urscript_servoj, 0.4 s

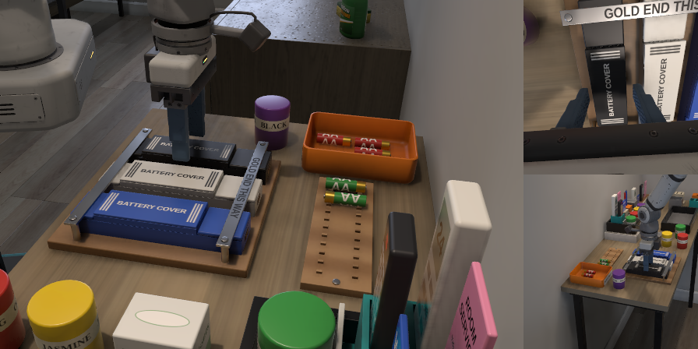R joints 49 25 121 0 34 -29, 352 -332 56, 0 0 -100, -33 -94 0, 56. Torso joints 451. Camera 350 -929 376, 14 83 -53, 99 -15 2
servoj([0.8489, 0.4443, 2.1093, -0.0062, 0.5908, -0.5064])
rq_move(125)
set_torso([0.451])

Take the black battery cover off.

servoj([0.8464, 0.4637, 2.1151, -0.0012, 0.5675, -0.5083])
